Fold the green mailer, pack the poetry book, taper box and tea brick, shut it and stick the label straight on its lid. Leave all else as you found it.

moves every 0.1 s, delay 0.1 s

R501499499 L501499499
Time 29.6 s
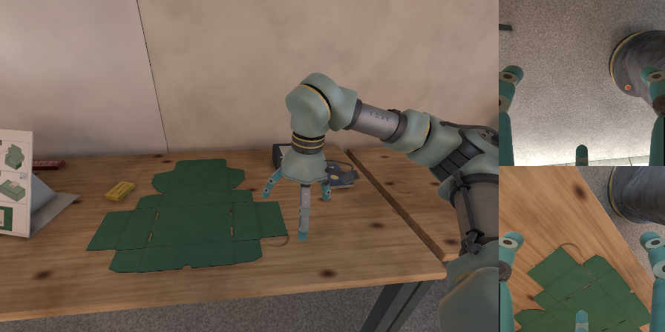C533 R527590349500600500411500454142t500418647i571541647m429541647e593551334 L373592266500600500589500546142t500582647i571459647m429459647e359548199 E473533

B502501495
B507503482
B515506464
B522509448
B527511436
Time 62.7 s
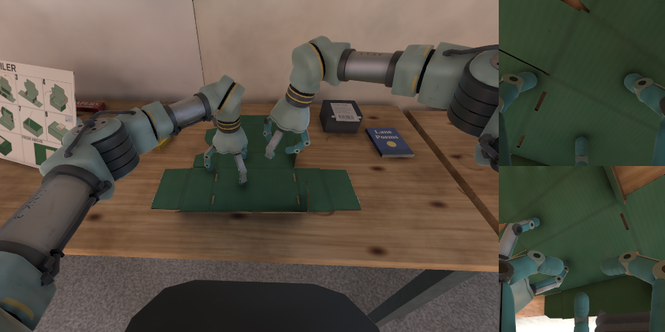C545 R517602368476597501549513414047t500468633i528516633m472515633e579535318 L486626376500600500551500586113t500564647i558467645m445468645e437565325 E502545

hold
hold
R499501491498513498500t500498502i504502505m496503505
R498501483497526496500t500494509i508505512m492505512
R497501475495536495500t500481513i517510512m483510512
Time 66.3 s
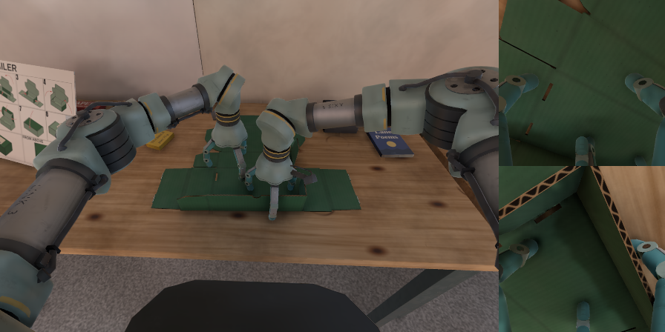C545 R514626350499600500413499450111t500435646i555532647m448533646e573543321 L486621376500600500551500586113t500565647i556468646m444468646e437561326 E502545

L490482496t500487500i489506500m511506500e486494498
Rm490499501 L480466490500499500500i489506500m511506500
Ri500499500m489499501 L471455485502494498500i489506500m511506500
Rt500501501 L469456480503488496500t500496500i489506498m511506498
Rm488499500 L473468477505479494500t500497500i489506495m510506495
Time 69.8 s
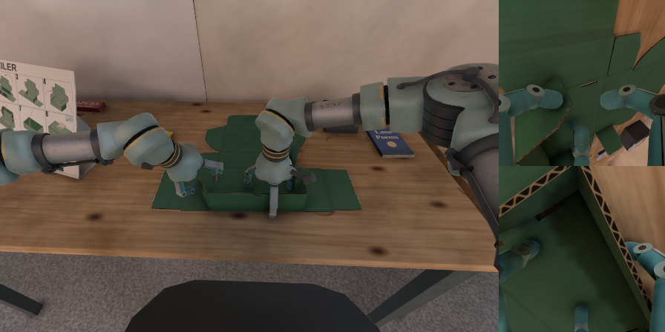C545 R514626351500600501413500450110t500437646i550529647m441533645e573542321 L470615359531585543454474585047t500531633i528484633m473485632e388559306 E502545

L521494498500524500500e507493506
L520495496500523500500i497500500
L519496493500523500500
L519496491500523500500
L519496489500523500500i498500499
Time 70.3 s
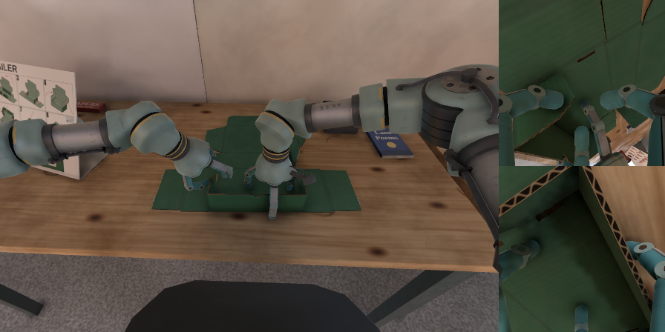C545 R514627351500600501413500450111t500437646i551529647m441533645e573542321 L479613358543585530486473595046t500531633i527485633m473485632e391558308 E502545

L518497489500523500500
L518497487500523500500i499499499
L519498484500524500500
L519499481500523500500
L517501479500521500500
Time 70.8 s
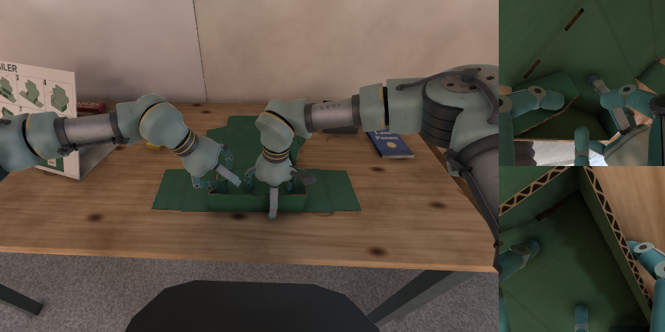C545 R514627351500600501413500450111t500437646i551529647m441533645e573542321 L487612352551585514519473594046t500531633i527485632m473485632e395557311 E502545

L515501478500517500500
L512502478499514500500i500499500
L510502480499511500500
L507502487
L504501493500503500500
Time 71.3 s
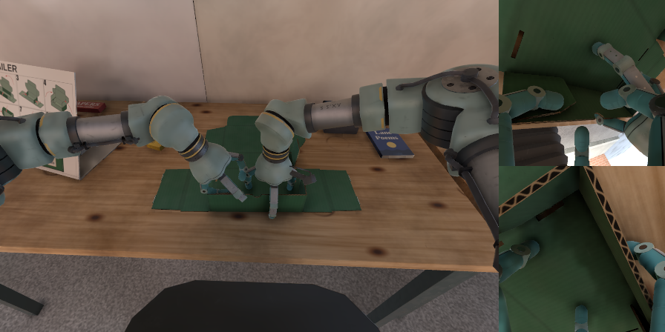C545 R514627351500600501413500450111t500437646i552530647m441533645e573542321 L493613342553585500543473586046t500532633i527485632m473485632e398558313 E502545

hold
hold
hold
L495495517499498500500i496496501
L487490535499496500500i496495501
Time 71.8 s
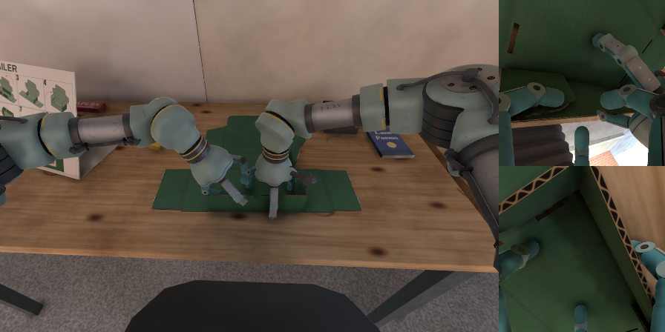C545 R514627350500600501413501450112t500436646i553530646m440533645e573542321 L493613341553585499546473585047t500532633i530487632m473485632e399558313 E502545

L476485550499495501500i496495501
L468486550500497503500
L462490546500499508500i500501500
L459497542501500513500i502502500
L458505541500500517500i502502500
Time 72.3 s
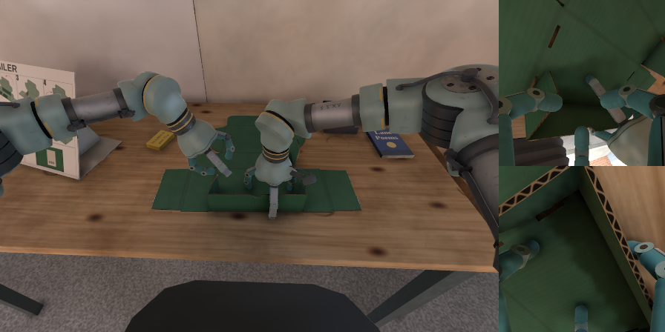C545 R514627351500600501413500450112t500437646i552530647m441533645e573542321 L481608360549587500544476587046t500532633i526482633m473485632e400554314 E502545

L460512541501499518500
L466521542500499518500
L472528542501500518500
L478533541500500517500
L481534538501500516500
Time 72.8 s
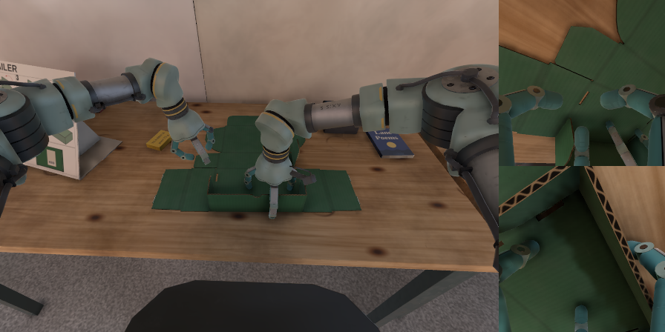C545 R514627350500600501413500450112t500437646i552530647m441533645e573542321 L465616378525597500549488587047t500532633i527484633m473485632e410549319 E502545

L486531529500500512500
L491528519501500508500
L495524510
L498520504501500502500
L500513501
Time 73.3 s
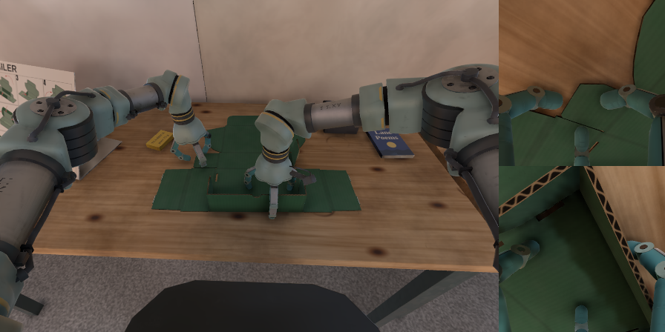C545 R514627350500600501413500450112t500437646i552530647m441533645e572542321 L459629388511599500550494587047t500532633i527484633m473485632e425555324 E502545

hold
hold
Li501501501
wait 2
L504501499
L507500499
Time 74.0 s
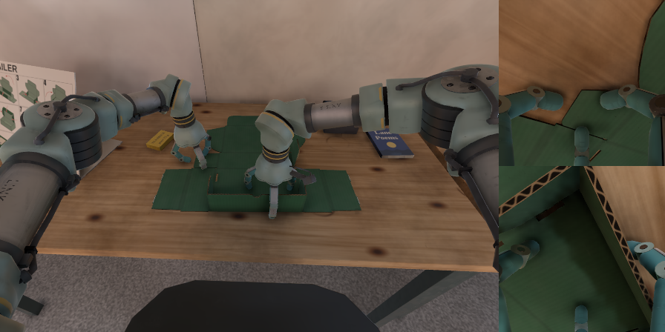C545 R514627351500600501413500450112t500437646i552530647m440533645e573542321 L459630388510599500550494587046t500531633i527484632m473485632e427557325 E502545

L510500499i501501502
L511501499
L511501499
L510501499
hold
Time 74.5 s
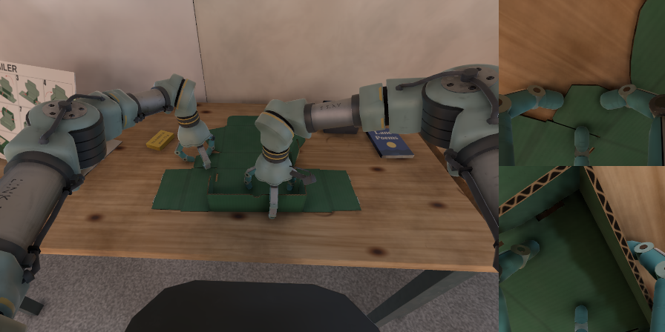C545 R514627351500600501413500450112t500437646i552530647m441533645e573542321 L462630388510599500550495586047t500532633i528485632m473485632e428557325 E502545

L505502499
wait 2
L505502499i498501501
L506502499499499498500
L506500498499500492500i497501501
L504498498499500484500i496502500
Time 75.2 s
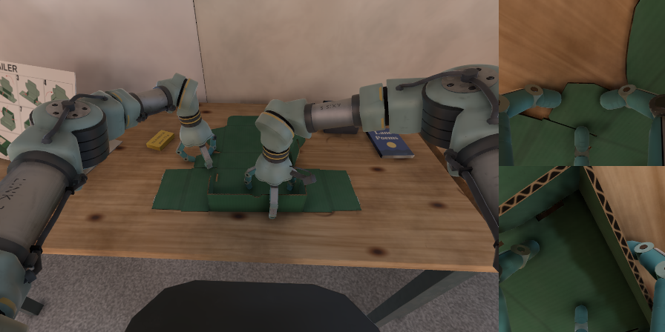C545 R514627351500600501413500450112t500437646i552530647m441533645e573542321 L463630388511599500549494587048t500531633i530483633m473485632e430557325 E502545

L502496498500500478500
L501495499500500476500i494503500
L501493499500500477500i493503500
L502491499500500479500i493503499
L504487498499500484500i492503499
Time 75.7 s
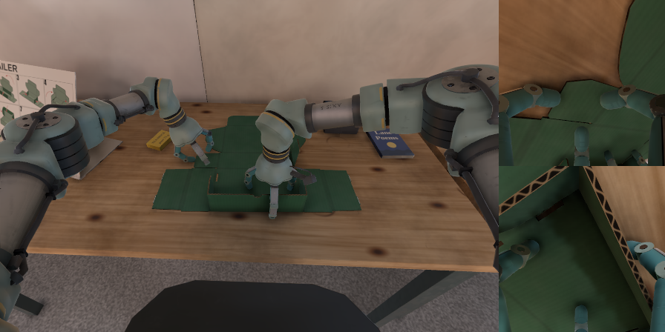C545 R514627351500600501413500450112t500436646i552530647m441533645e573542321 L463627388538592501546480587049t500531633i531483634m473485632e420560322 E502545

L507483498499500489500i492504498
L511479498i491504497
L516476499500501496500i489504496
L523474499i488505496
L529474498i488505496
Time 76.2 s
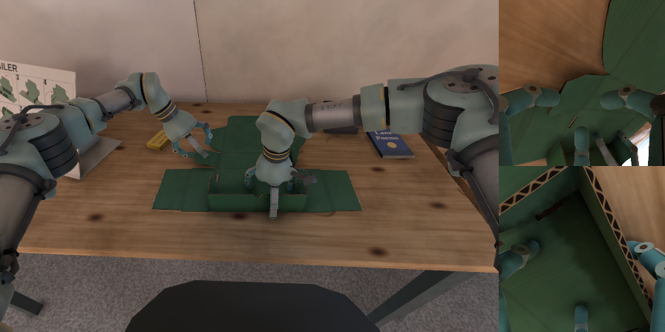C545 R514627350500600501413500450112t500436646i552530647m441533645e574542321 L464620388549587501543475587049t500531633i531482633m473485632e416560321 E502545

L536477498i489505497
L539484498499500499500
L539493498499500501500i498500503
L538500498500500503500i503498505
L537508498500500505500i505496505
